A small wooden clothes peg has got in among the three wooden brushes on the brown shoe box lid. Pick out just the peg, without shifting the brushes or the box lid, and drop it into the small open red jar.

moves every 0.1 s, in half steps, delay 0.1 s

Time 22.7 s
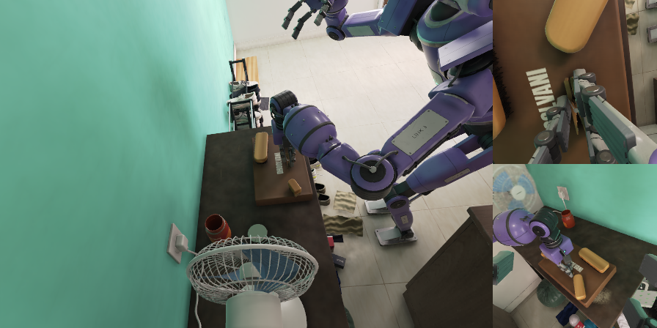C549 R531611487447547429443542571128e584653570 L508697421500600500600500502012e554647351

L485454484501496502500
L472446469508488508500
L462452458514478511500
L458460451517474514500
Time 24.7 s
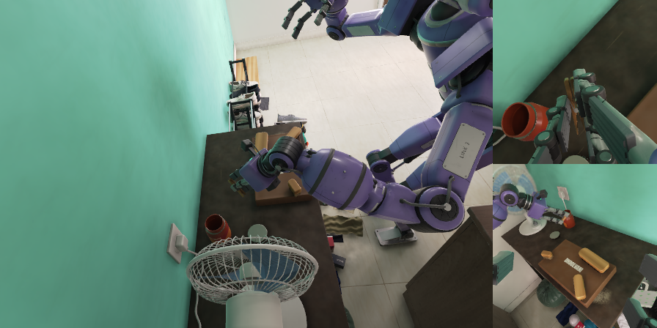C549 R531611487447547429443542571128e584653570 L465672374437573525552517584012e579651329

L453498446517470516500e496578554
L453500448517470516500e493568558
L454502450516470518500e490560559
L459506456515474516500e489550555
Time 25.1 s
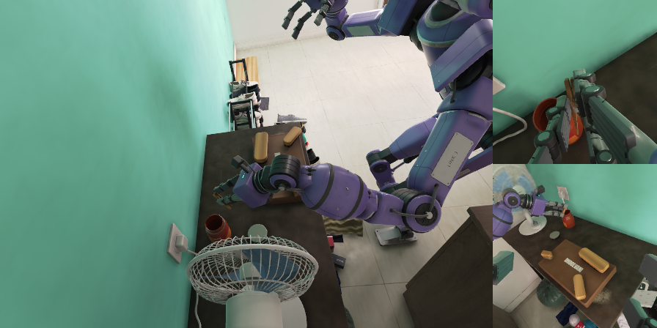C549 R531611487447547429443542571128e584653570 L455671362424562519531509595012e578668339

L466510461513478513500e490540551
L474512471510482511500e492532543
L483516484506486508500e496526534
L491512494503492505500e499516520
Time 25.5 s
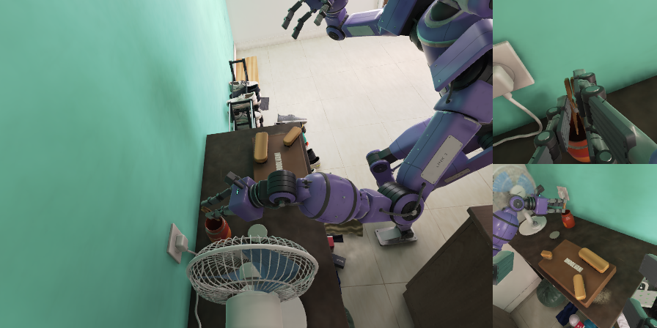C549 R531611487447547429443542571128e584653570 L447673353415552511514501599012e576676350

hold
hold
hold
hold
hold
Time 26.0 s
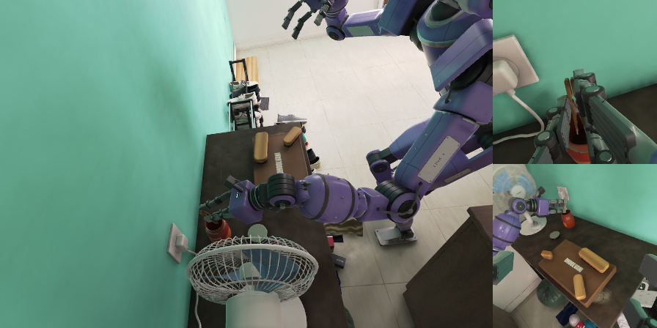C549 R531611487447547429443542571128e584653570 L446675352414550509510500599012e576679352

L500500500500500500540
L500500500500500500540
L500500500500500500540
L500500500500500500540
L500500500500500500540
L500500500500500500540
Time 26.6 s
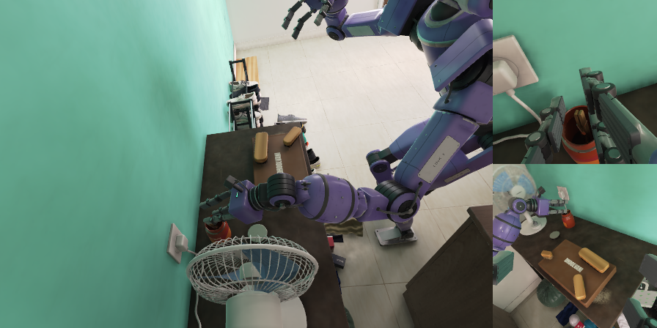C549 R531611487447547429443542571128e584653570 L446675352414550509510500599034e576679352

L500500500500500500540
L500500500500500500540
L500500500500500500540
L500500500500500500540
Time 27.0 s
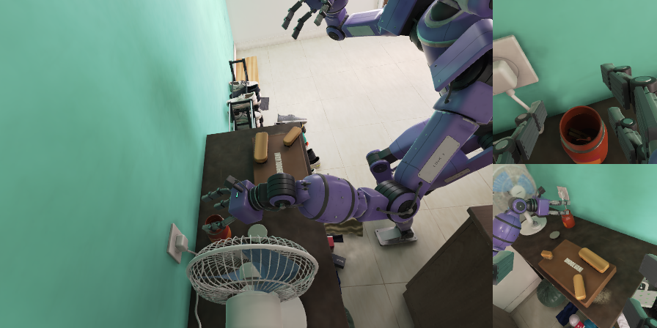C549 R531611487447547429443542571128e584653570 L446675352414550509510500599082e576679352

L500500500500500500537
hold
hold
hold
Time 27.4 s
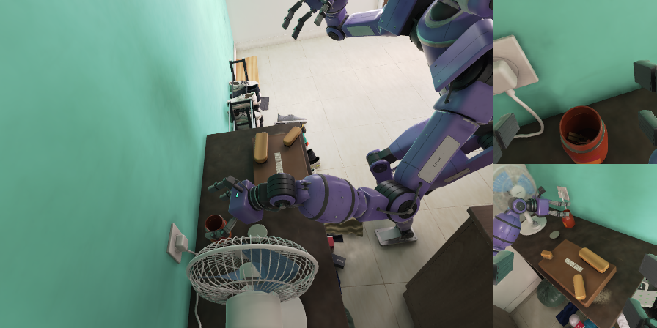C549 R531611487447547429443542571128e584653570 L446675352414550509510500599128e576679352

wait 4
L502490500500500498500
L506470501499500496500e486492505
L516450504499500494500e478492513
L531438509498500489500e475492521
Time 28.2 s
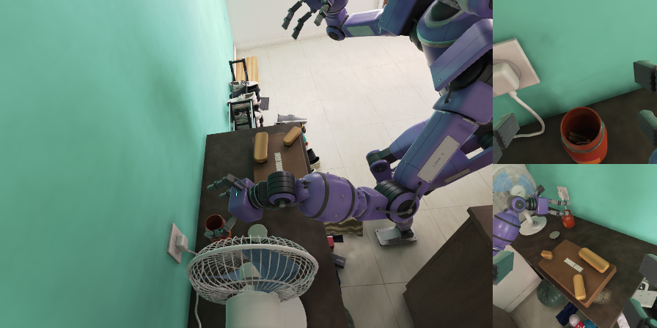C549 R531611487447547429443542571128e584653570 L447672352415551509510500599128e575678353

L544436512499500487500e474494523
L556440513499500485500e478496526
L558452514499500485500e480498526
L552458514498500489500e482498523
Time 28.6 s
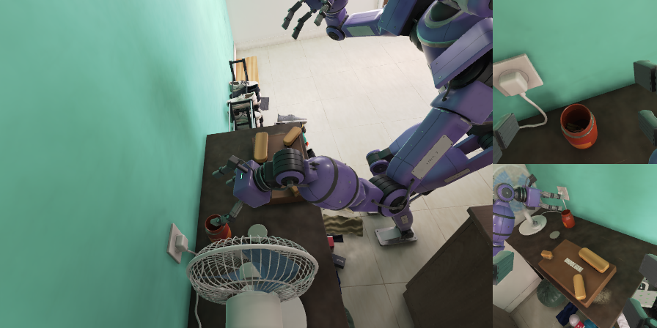C549 R531611487447547429443542571128e584653570 L456659354419558509511500599128e570677357

L544474512498498489500e488498518
L535480508e489496512
L521488505499500496500e492498508
L507496504
